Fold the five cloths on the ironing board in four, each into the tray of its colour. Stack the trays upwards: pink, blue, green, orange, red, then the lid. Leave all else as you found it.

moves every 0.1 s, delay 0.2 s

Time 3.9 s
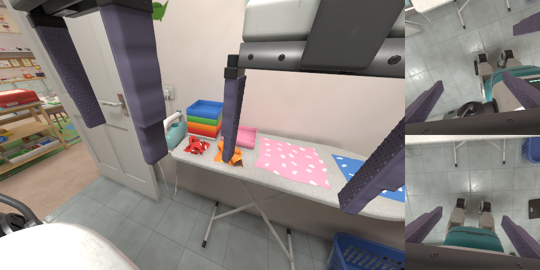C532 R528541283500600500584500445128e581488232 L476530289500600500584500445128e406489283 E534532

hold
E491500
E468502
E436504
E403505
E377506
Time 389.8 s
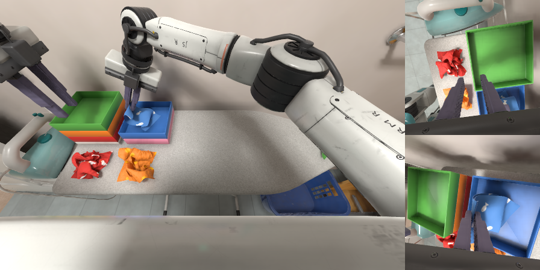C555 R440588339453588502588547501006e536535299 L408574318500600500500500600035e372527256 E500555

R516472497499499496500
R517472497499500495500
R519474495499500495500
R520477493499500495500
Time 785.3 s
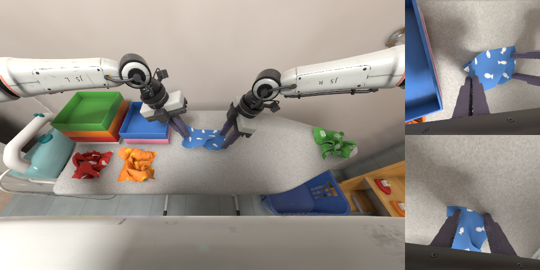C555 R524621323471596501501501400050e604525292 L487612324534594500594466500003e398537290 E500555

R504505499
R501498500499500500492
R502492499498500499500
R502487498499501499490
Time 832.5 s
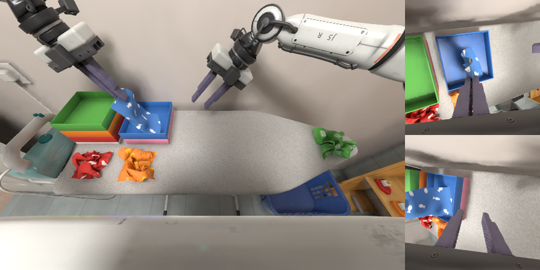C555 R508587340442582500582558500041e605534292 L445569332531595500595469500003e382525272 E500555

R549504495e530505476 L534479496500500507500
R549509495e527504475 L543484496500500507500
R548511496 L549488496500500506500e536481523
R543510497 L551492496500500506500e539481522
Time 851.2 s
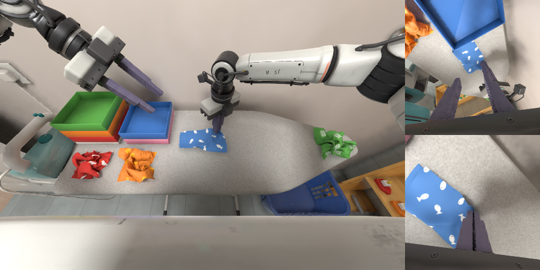C555 R518619334500600500581500558002e584535302 L470572324562579500526479594050e379530269 E500555

R500475497500513503500 L500500500498498499500
R500475497499513503500e507484496
R500475498499514502500e506485496 L500500500498498499500e500497499
R500475497499514502500e506487496 L501500500498498499500
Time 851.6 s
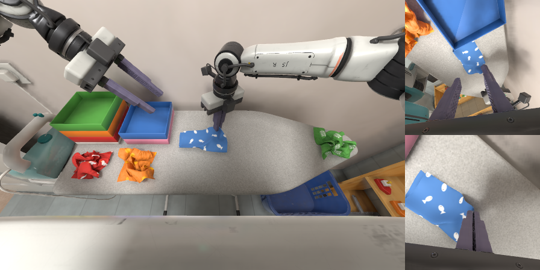C555 R518611333497600500589503545002e587530300 L470572324563578500524480595050e378530268 E500555

R500476497499515503500 L501500501499498499500
R501475498499515503500 L500500500498498499500
R501476497499516503500 L500500500498498499500
R501476497498516503500 L500500500499498499500
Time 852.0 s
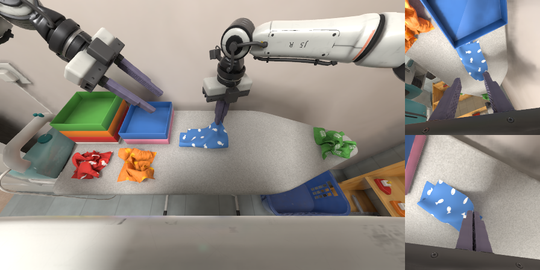C555 R518600332493600500597507524002e590525298 L471572324564577500521482596050e378529268 E500555

R501477497497517503500 L501500500499498498500
R501478497497517503500 L501499500499498498500
R502479497497517503500 L501499500499498498500
R503479497497517502500 L501499500499499499500
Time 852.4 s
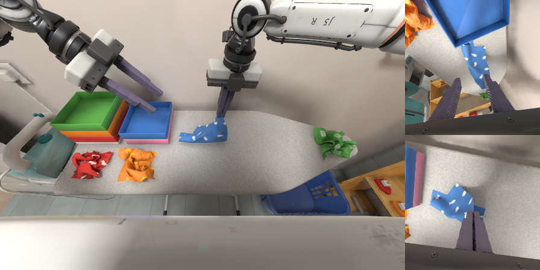C555 R518590330488599500599512499002e593521296 L471572324565576500518484597050e378530267 E500555

R502479496497518502500 L501499500498499499500
R502479497497518503500 L501499500498499498500
R502479497497518503500 L501499500499498498500
R502479497497518503500e506488492 L501498500499498498500
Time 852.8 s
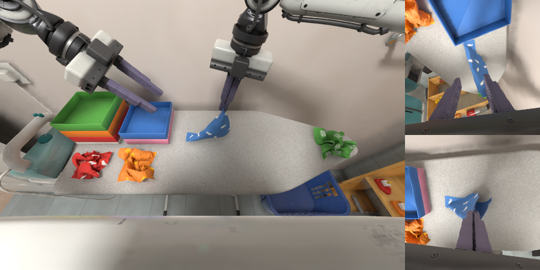C555 R519580329484599499595515472002e596517293 L471571324567574500515486598050e377530267 E500555

R502479497497518503500
R502479498497518503500 L501499500498499499500
R502478498496518503500 L502499500498498498500
R502478497496518503500 L502499500498498498500
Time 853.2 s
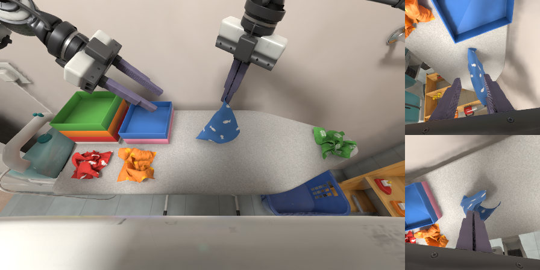C555 R520571328480598500583517447002e599512290 L472570324569573500513487598050e377530267 E500555

R501478497496517503500 L501499500498498498500
R501478497495517503500 L501498500498498498500
R501478497495517503500 L501499500498498498500
R501479497495517503500 L501499500498498498500
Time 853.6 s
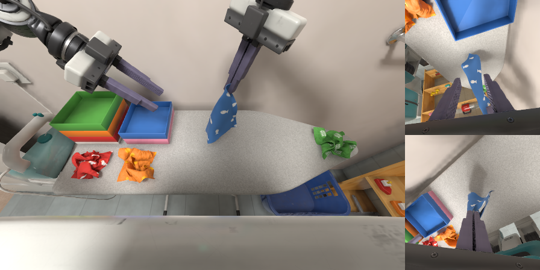C555 R521561326475597500565517426002e601508287 L472570324571570500510490599050e377531266 E500555

R501481498496516503500 L501499500498498498500
R501484498496516503500e503490493 L501498500498498498500
R501486498495515503500 L501498500498498498500
R502488498495515503500 L502499500498498498500
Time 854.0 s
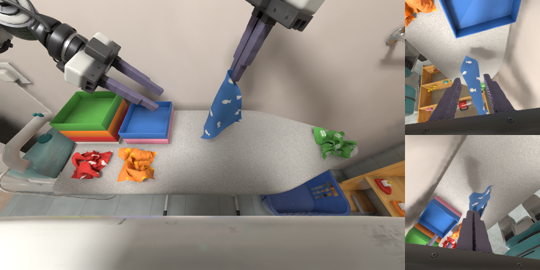C555 R521552325470595500541513410002e602505284 L473569324573568500506493600050e376532265 E500555

R502490498495515502500 L502499500498498498500
R502492498495514502500 L502498500498498499500
R502493498496513503500 L501498500498498499500
R502494499496512503500 L502499500498498499500
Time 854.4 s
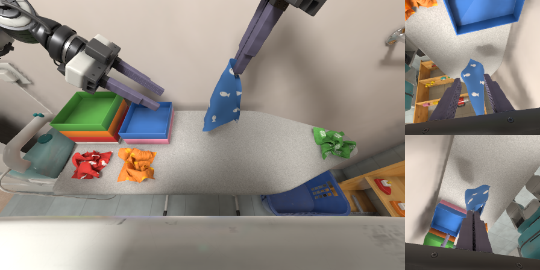C555 R522547324467594500522508403002e604503282 L473569324575566500503496600050e376532265 E500555

R502495499496512503500 L502499500498498498500
R501496499496511502500 L502499500498499499500
R500497499497506501500
R500499500 L500499500
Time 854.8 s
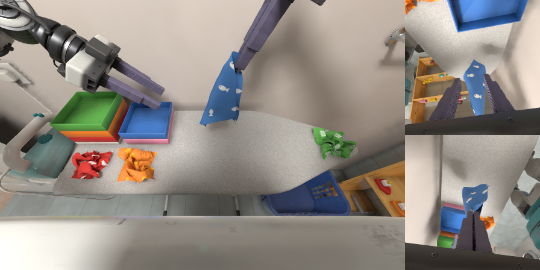C555 R523545324463593501503502400002e606503280 L474568324576565501500499600050e376532265 E500555

hold
hold
hold
hold
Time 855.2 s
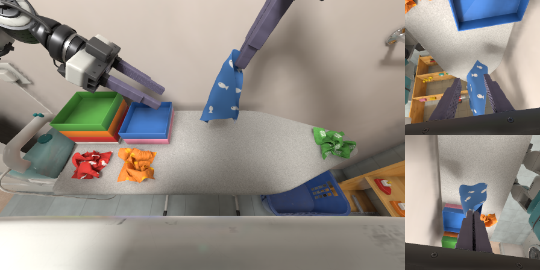C555 R523544324463593500500500400002e606502280 L474568324576565500500500600050e376532265 E500555

hold
hold
hold
hold
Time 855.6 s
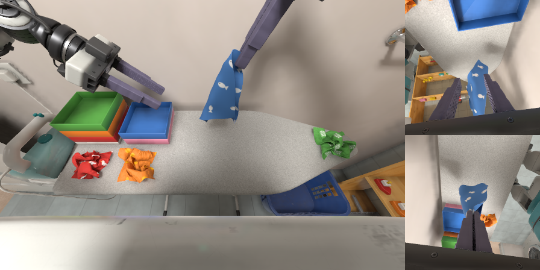C555 R523544324463593500500500400002e606502280 L474568324576565500500500600050e376532265 E500555

hold
hold
hold
hold
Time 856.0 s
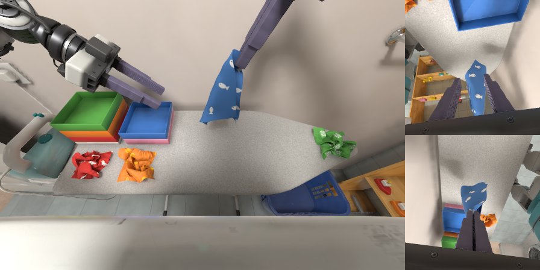C555 R523544324463593500500500400002e606502280 L474568324576565500500500600050e376532265 E500555

hold
hold
hold
hold
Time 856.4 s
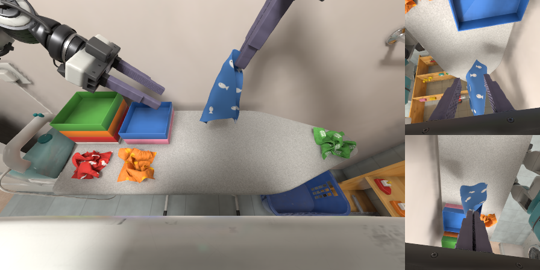C555 R523544324463593500500500400002e606502280 L474568324576565500500500600050e376532265 E500555

hold
hold
R500499500500506500500 L501500500500499499500
R499499500500511500500 L501501500500499498500
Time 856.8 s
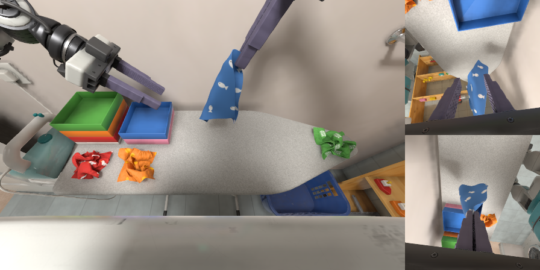C555 R523544324463593500499500400002e606502280 L474568324576565500500500600050e376532265 E500555

R499499500500513500500e503493492 L500502500500500497500
R499499500500514500500 L500501500500500497500
R499498501500515501500 L501501500500500498500
R499498501500515501500 L501501500500500498500
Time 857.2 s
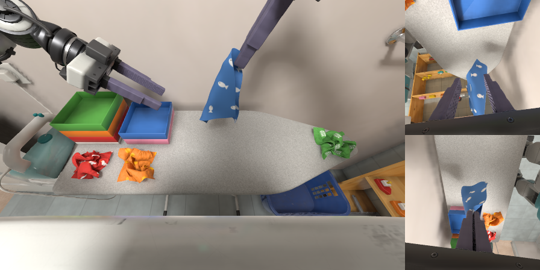C555 R523544324464593508479500402002e607500277 L475569324579562501499500600050e376533264 E500555

R499499501500516500500 L501502500499500497500
R499499501500516500500 L500502500499500497500
R498498500500517500500 L500502500500500497500
R499499501500517500500 L501502500
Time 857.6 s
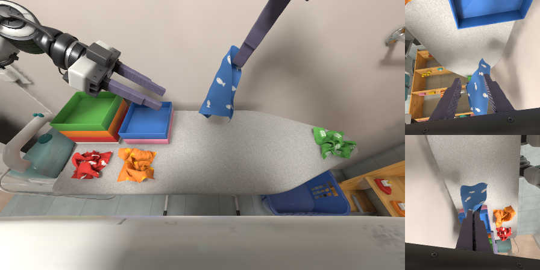C555 R522543324466593515459500409002e607497275 L475569324581559500500500600050e375535264 E500555

R499499501500517500500e495487492 L502502500500500497500
R499499501500518500500 L502502500500500497500
R499498501500519500500 L500502500500499497500
R499498501500519500500 L501501500500500497500
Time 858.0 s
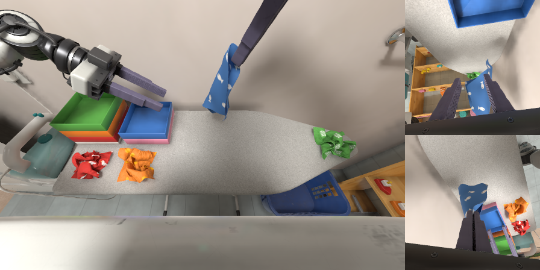C555 R522543325472593525434500425002e606492272 L475570324583555500499500600050e375536263 E500555

R498498501500518500500 L501502500500500497500
R499499502500519500500 L501502500500500497500
R499499501500519500500 L501502500500500497500
R499498501500519500500 L501502500500500497500
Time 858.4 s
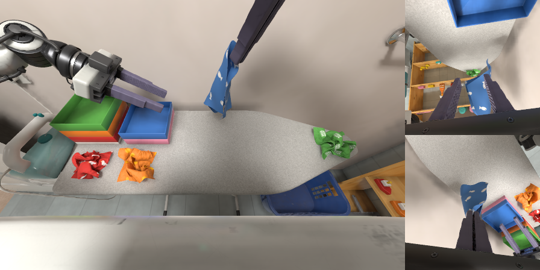C555 R521542325479593531417500444002e601487270 L476571324586552500499500600050e374538262 E500555

R499498501500520500500 L501502500500500497500
R498498501500520500500e482485493 L501502500500500497500
R498499500500519500500 L501502500500500497500
R498499500500519500500 L501502500500500497500
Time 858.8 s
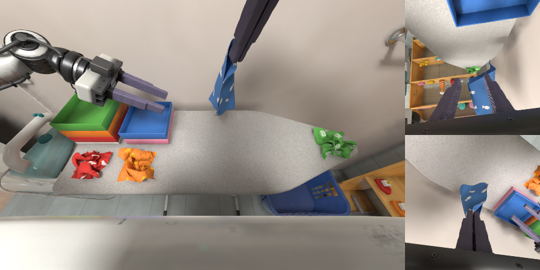C555 R520541326489593536404500471002e595481267 L476572324588548500499500600050e374539262 E500555

R499499500500519500500 L501502500500500497500
R499498500500519500500 L501502500500500498500
R499498500500519500500 L501502500500500498500
R499499500500519500500 L501502500500500497500
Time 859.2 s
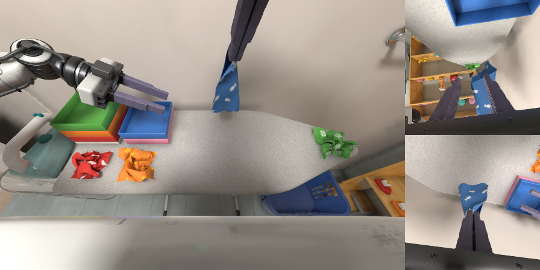C555 R520541326499593537400500499002e587476266 L477573324590544500499500600050e374541261 E500555

R499499500500519500500 L501502500500500497500
R499499501500518500500 L501502500500500498500
R499499501500517500500 L501502500500500498500
R499499501500517500500 L501502500500500498500
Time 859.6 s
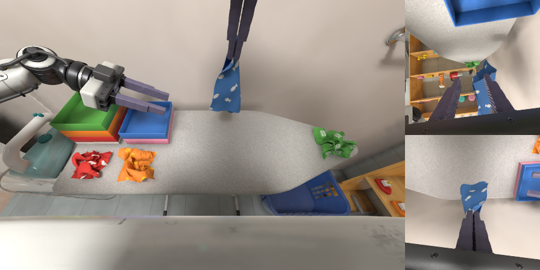C555 R519540326510593536404500527002e578473265 L477574324591541500499500600050e374542261 E500555

R499499500500517500500e485501506 L501502500500500498500
R498499500500516500500 L501501500500500498500
R499499501500516500500 L501501500500500498500
R499499501500516500500 L500502500500500498500
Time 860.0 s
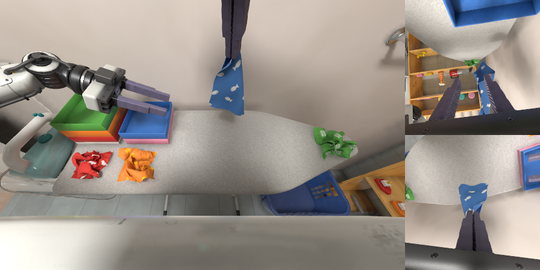C555 R519540326518593532414500551002e571473266 L478574324593538500499500600050e374543261 E500555

R499499501500515500500 L500502500500500498500
R499499501500514500500 L501501500500500498500
R499499501500513500500 L501501500500500498500
R499499500500512500500 L501501500
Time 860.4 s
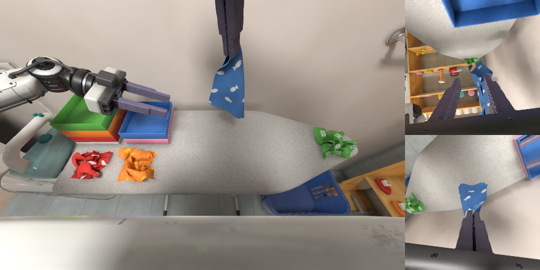C555 R518539326526593526429500571002e564473267 L478575324594535500499500600050e374544261 E500555

hold
R500500500500502500500
R500500500
hold
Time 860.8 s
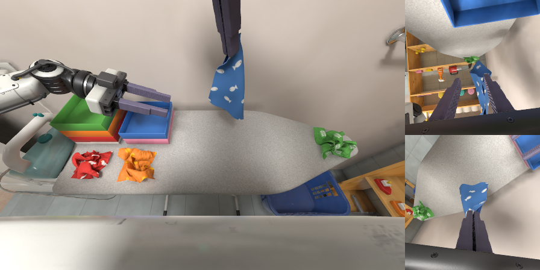C555 R518539326528593524436500577002e561474268 L478575324594534500499500600050e374545261 E500555

hold
hold
hold
hold
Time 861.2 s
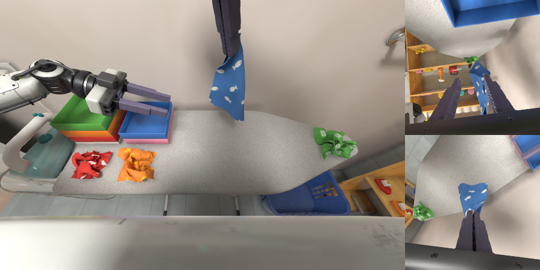C555 R518539326528593524436500577002e561474268 L478575324594534500500500600050e374545261 E500555

hold
hold
hold
hold
